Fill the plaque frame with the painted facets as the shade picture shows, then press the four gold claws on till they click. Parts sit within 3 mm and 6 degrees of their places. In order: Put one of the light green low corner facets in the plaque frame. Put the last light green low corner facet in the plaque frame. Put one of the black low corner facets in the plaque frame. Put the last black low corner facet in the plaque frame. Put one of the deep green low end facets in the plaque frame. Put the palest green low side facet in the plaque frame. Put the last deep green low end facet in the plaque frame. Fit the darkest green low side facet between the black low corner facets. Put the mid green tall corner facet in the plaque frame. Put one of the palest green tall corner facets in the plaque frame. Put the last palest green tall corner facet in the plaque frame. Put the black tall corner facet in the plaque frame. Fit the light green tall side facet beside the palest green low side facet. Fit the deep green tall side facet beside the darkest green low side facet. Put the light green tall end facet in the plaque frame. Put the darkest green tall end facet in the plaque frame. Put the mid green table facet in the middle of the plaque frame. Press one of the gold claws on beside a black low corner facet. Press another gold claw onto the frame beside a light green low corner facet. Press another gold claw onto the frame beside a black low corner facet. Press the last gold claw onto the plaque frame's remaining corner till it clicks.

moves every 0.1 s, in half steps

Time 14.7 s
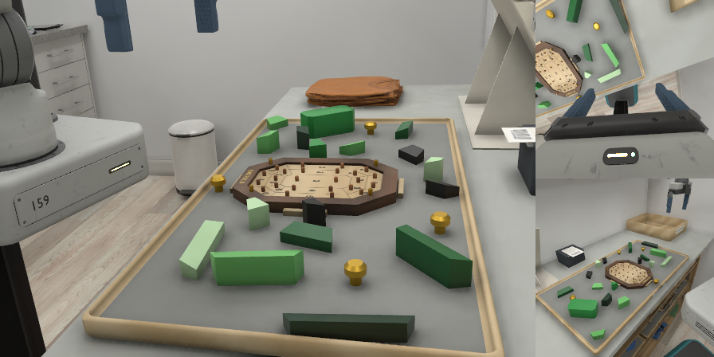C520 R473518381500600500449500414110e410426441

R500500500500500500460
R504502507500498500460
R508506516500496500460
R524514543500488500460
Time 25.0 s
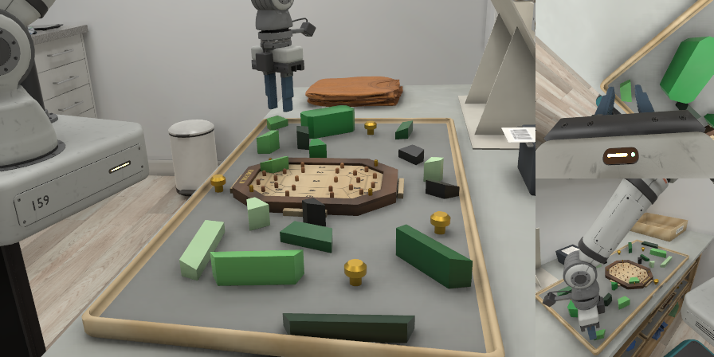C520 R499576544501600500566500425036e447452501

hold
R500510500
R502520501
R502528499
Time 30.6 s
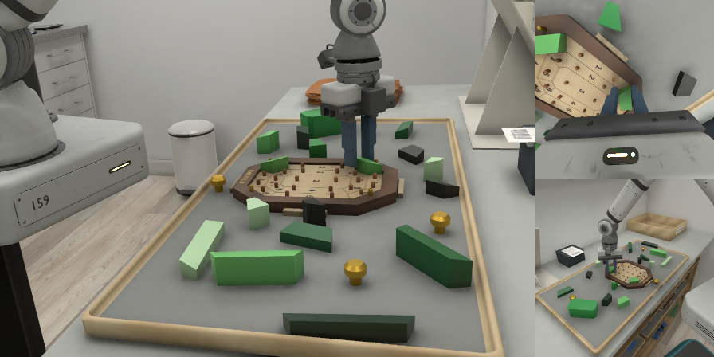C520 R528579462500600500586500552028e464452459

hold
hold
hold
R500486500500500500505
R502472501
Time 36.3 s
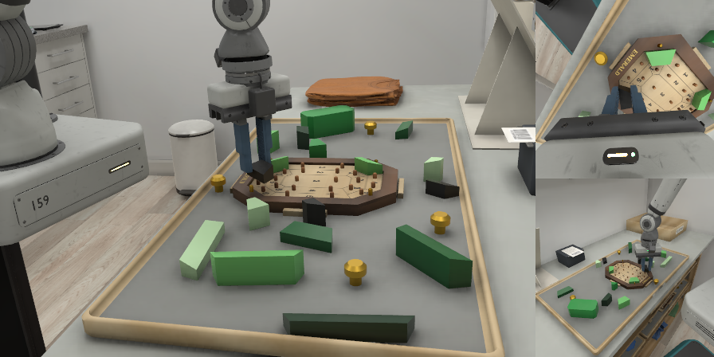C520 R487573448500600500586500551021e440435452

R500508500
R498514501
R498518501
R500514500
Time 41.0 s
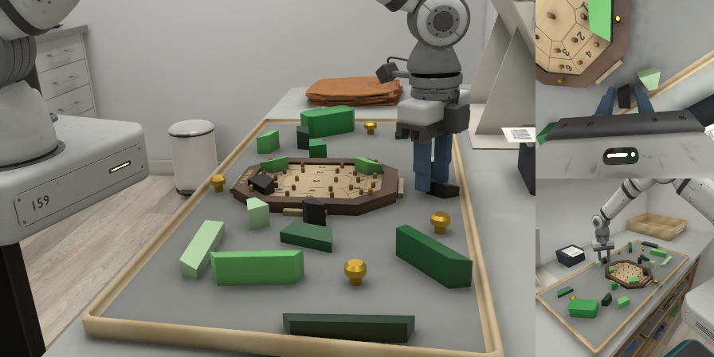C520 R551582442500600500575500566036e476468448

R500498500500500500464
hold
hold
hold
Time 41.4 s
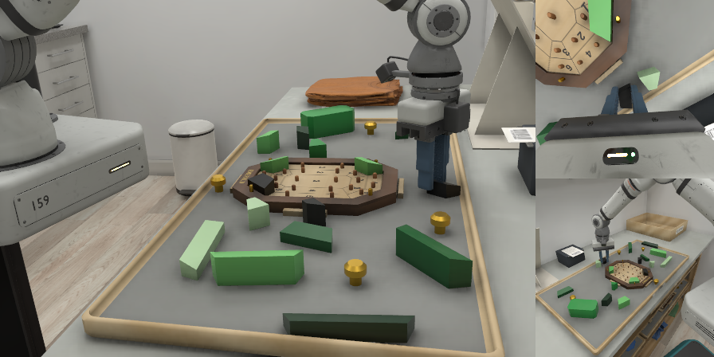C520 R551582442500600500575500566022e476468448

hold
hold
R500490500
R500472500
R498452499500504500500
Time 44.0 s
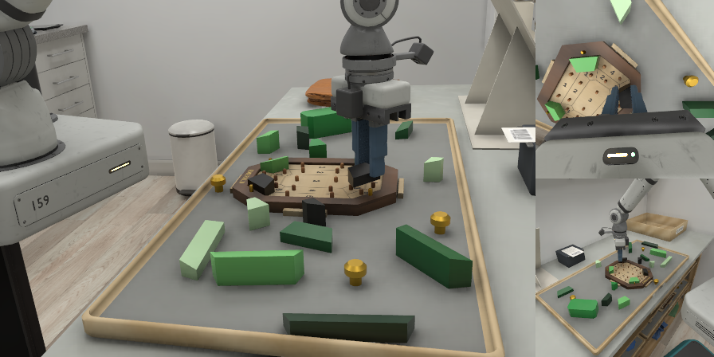C520 R528574438500600500552500414021e462451447

hold
R500504500500502500500
R498508499500504500500
R498512499
R499514498
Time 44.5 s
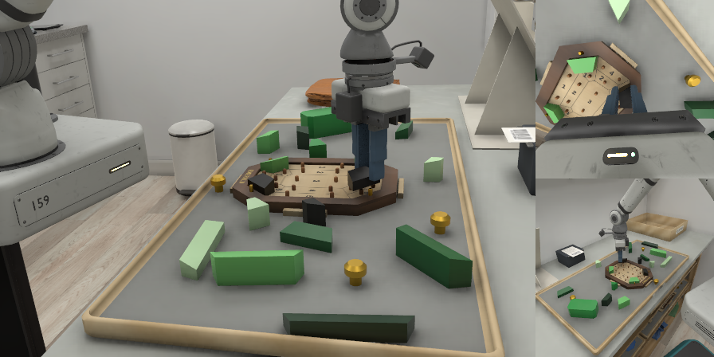C520 R527575438500600500550500413021e462451447

R500514500
R500514500
R500512500
R500510500
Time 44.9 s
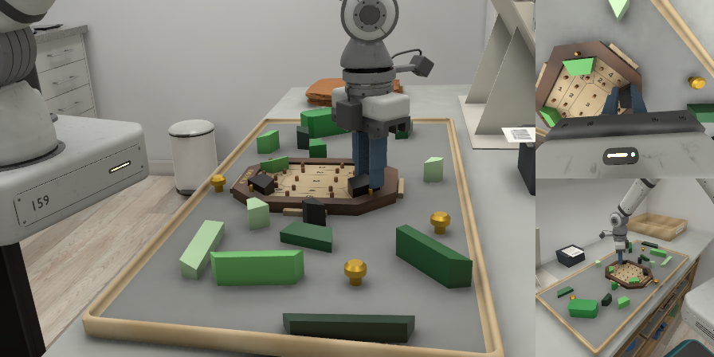C520 R527579438500600500550500413021e464453446

R500506500
hold
hold
R500502500500500500510
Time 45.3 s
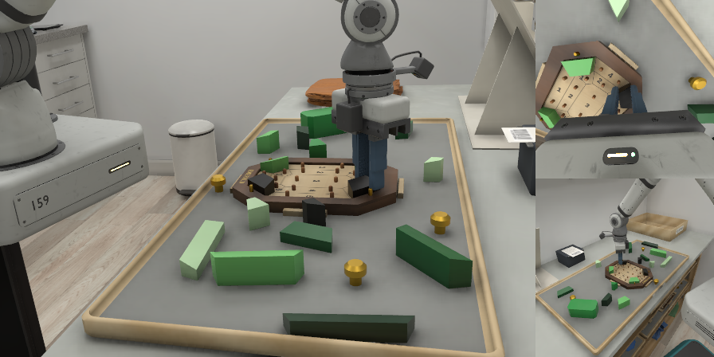C520 R527579438500600500550500413021e464453446

hold
hold
hold
hold
hold
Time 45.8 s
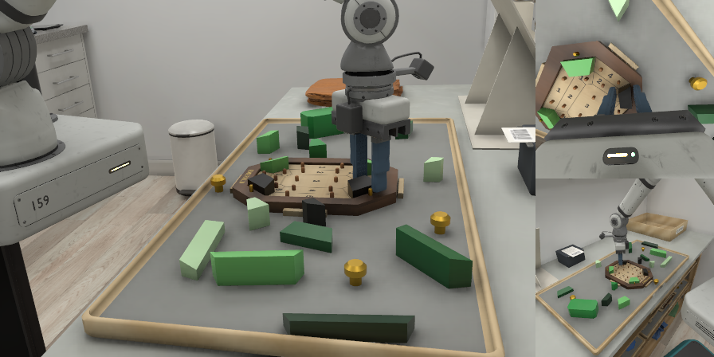C520 R527579438500600500550500413031e464453446

R500478500502500499505
R501458502
R503448512499496498500
R510458529500492500500
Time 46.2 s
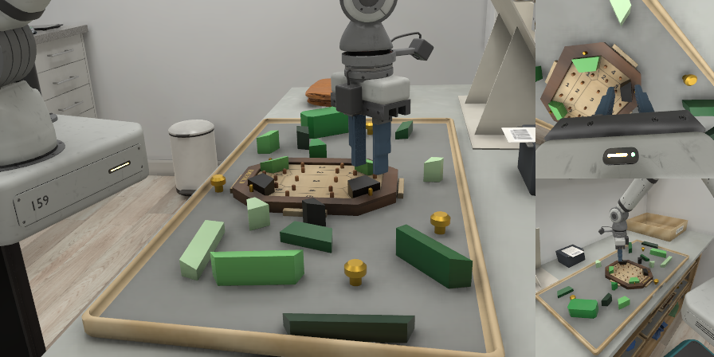C520 R528573439500600500551500414036e461450447

R526474561500486500500
R539488593500478500500
R547498616500472500500
R550500621500470500500
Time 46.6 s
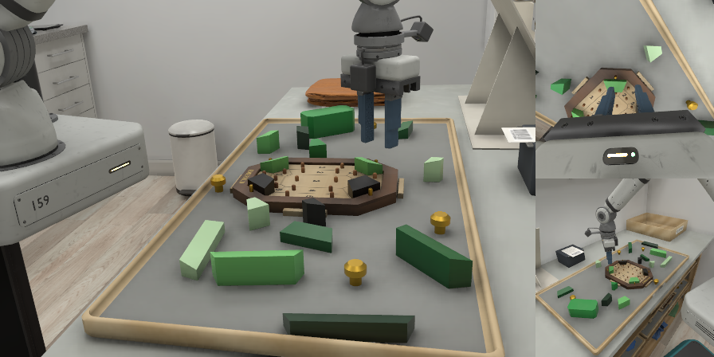C520 R534569455500600500562500422036e463451455

R552500621500470500500
R551500623500470500500
R551498625500470500500
R551500623502470499500
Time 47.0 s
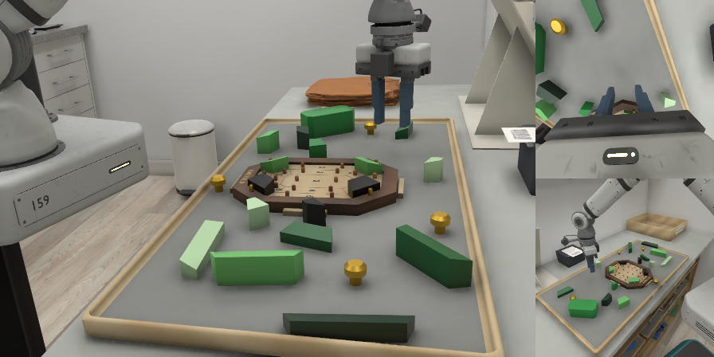C520 R545569483500600499579500438036e469458468

R551506623502470499500
R550512621502472499500
R546520612500474500500
R539526595500476500500
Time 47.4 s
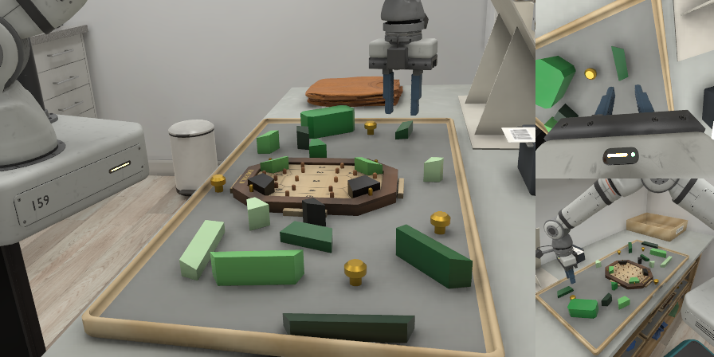C520 R554571504500600500588500453036e475470480

R527524565502482499500
R516516537501490498500
R505506513
R501504504
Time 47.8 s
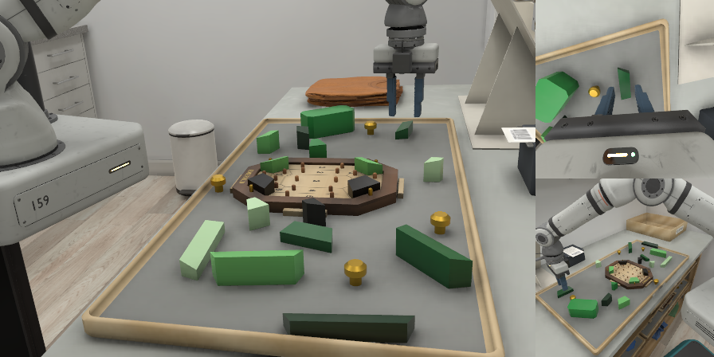C520 R557575513500600500592500460036e478477485

hold
R500500500
hold
hold
hold
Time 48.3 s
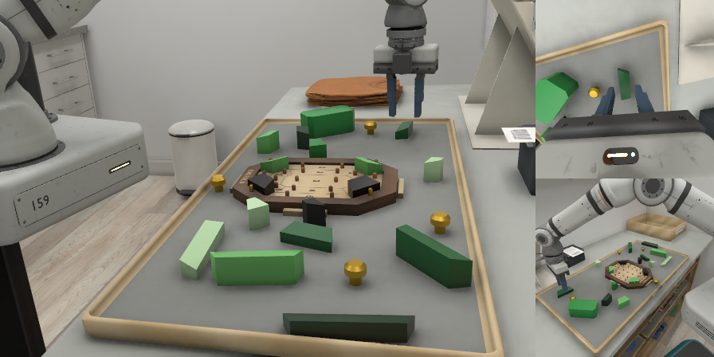C520 R558575514500600500592500460036e478477485

R499510498
R499518498
R498528499
R500526500
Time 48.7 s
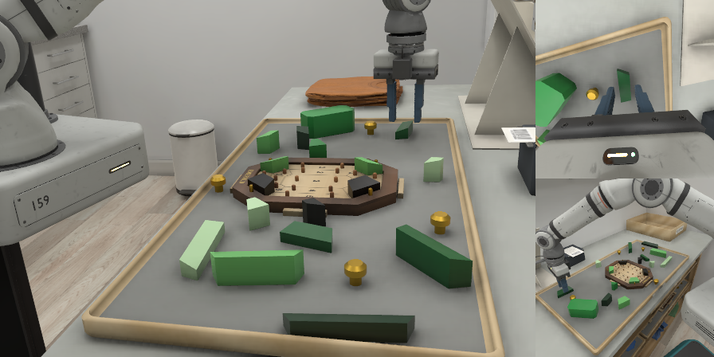C520 R557578513500600500592500460036e479479485

R500522500
R501514502
hold
hold
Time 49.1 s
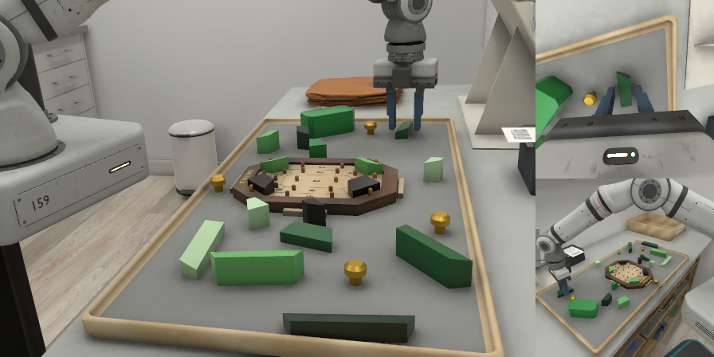C520 R557582513500600500592500460036e479480486

hold
R500500500500500500464
hold
hold
hold
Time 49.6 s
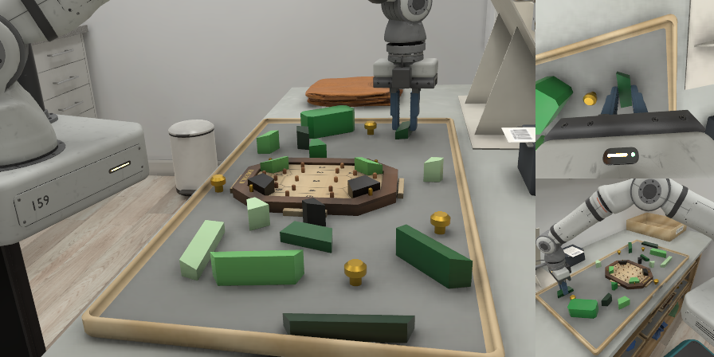C520 R557582514500600500592500460022e479481486

hold
hold
R500496500
R499480498
R498460499
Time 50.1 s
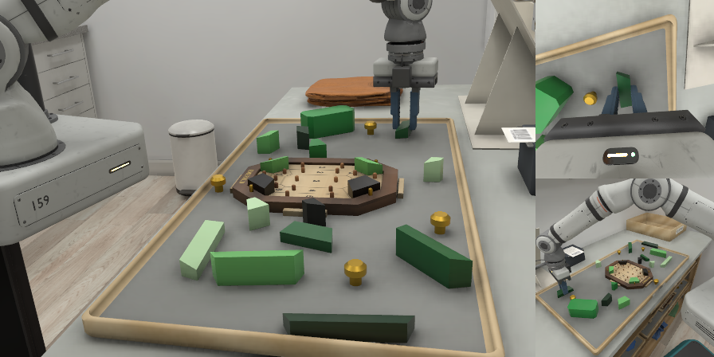C520 R557581513500600500592500460021e479480486

R489442490
R474438480500498500500
R443446455500496500500
R412464432501494502500
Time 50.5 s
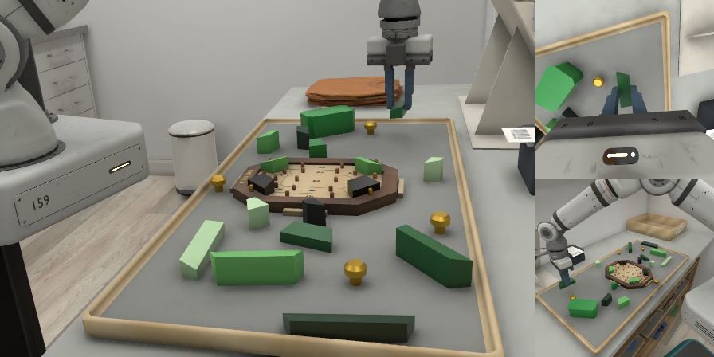C520 R554571511501600500592499461021e473469482

R393480416501494502500
R386492412499492502500
R383500409498492501500
R383500409498492501500
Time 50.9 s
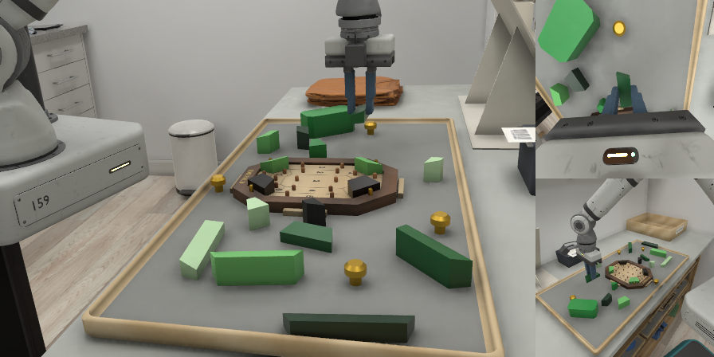C520 R530567492501600500594500466021e460450473

R383500409501492502500
R384500411499492502500
R384500411499492502500
R385500410498492501500
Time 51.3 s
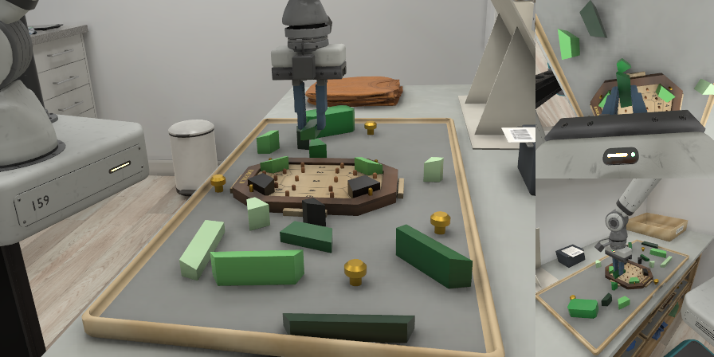C520 R507567473500600500596500471021e446439464

R393506416500494500500
R409514429500494500500
R438520452499496502500
R466522472
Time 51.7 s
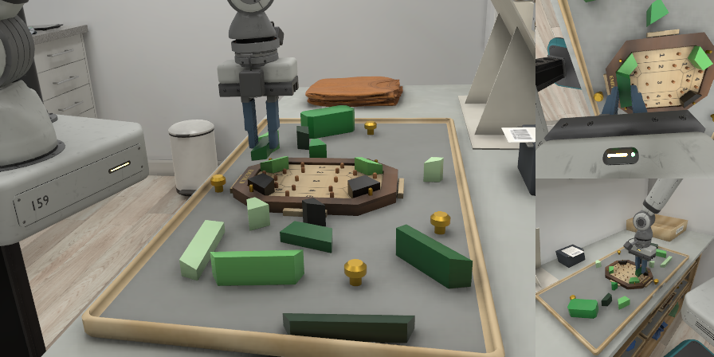C520 R489569459500600501597500475021e437433457

R487518489
R497512497
hold
hold
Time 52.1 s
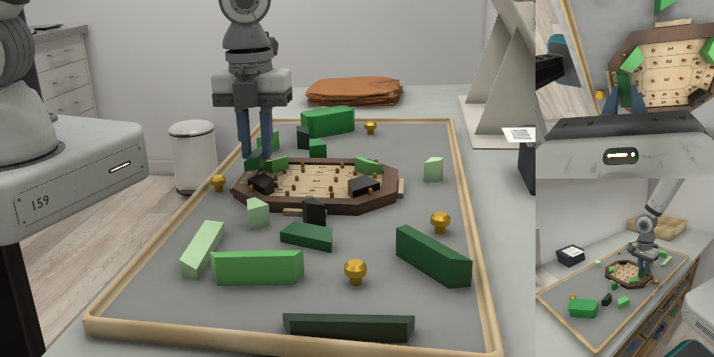C520 R488572457500600500597500475021e439434457

R500500500
hold
hold
R500508500
R500518500
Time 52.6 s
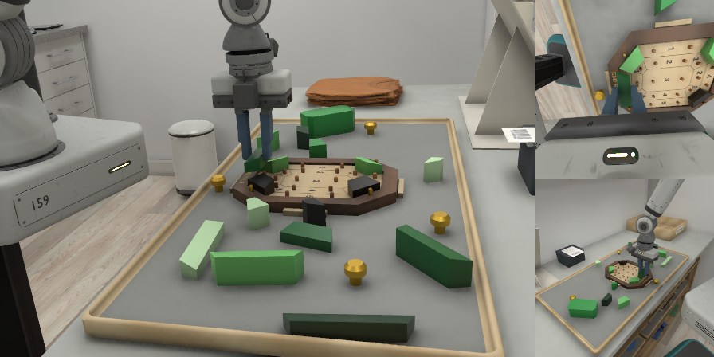C520 R488573457500600500597500475021e439434457

R504522499
R508520498
R506516498
R502516499
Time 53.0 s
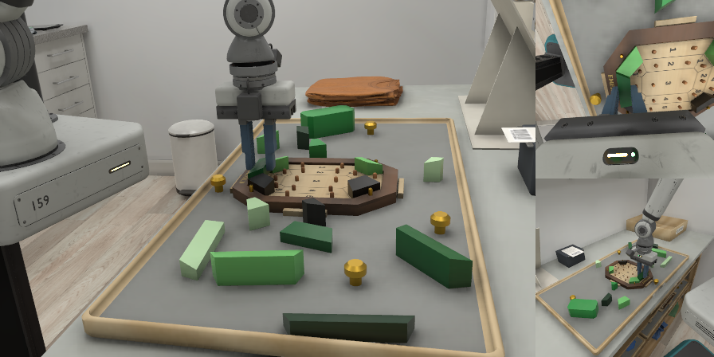C520 R489577457500600500597500475021e444437457

R500514500
R500512500
hold
hold
R500502500500500500510
